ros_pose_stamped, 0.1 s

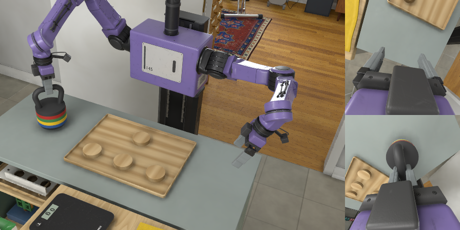R 519 -303 172, 0 0 -100, -57 -82 0, 22. L 503 483 181, 12 -42 -90, -96 -26 0, 94. Base. Camera 1479 669 1040, -73 -33 -60, -45 89 6
right_pose: {position: {x: 0.5191, y: -0.3031, z: 0.1719}, orientation: {x: 0.955, y: -0.298, z: 0.001, w: 0.001}}
right_gripper: {position: 0.0217}
left_pose: {position: {x: 0.5029, y: 0.4827, z: 0.1808}, orientation: {x: 0.774, y: -0.591, z: 0.179, w: 0.136}}
left_gripper: {position: 0.0936}
base: {forward: 0.0000, left: 0.0000, turn_left: 0.000}

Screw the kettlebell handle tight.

right_pose: {position: {x: 0.5186, y: -0.3022, z: 0.1727}, orientation: {x: 0.948, y: -0.319, z: 0.001, w: 0.001}}
right_gripper: {position: 0.0617}
left_pose: {position: {x: 0.5022, y: 0.4829, z: 0.1810}, orientation: {x: 0.774, y: -0.591, z: 0.180, w: 0.136}}
left_gripper: {position: 0.0940}
